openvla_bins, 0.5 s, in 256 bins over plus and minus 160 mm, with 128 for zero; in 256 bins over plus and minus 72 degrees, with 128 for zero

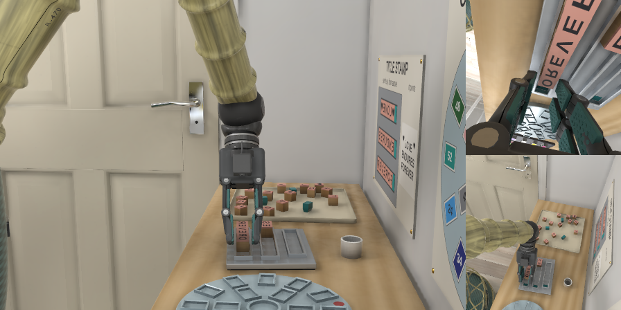R 17 135 914, 0 96 -28, 100 -1 -1, 31. Camera 1150, -1 -98 -18

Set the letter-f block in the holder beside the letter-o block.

128 119 127 128 128 128 69
